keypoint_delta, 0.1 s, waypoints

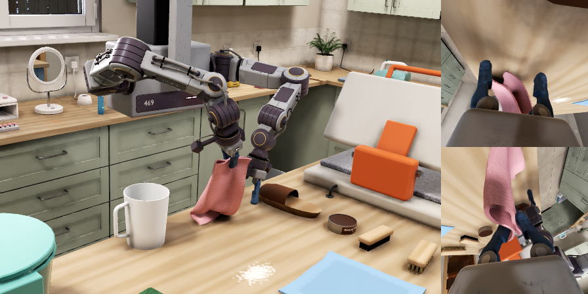R 55 471 1323, 15 87 48, -61 -30 73, 4. L 110 624 1447, -26 94 -22, 64 0 -77, 72. Base. Camera 671, 2 31 95, 100 -6 0

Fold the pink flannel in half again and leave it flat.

R516516481495498506500500500 L501499500502501497496501504 B500500500
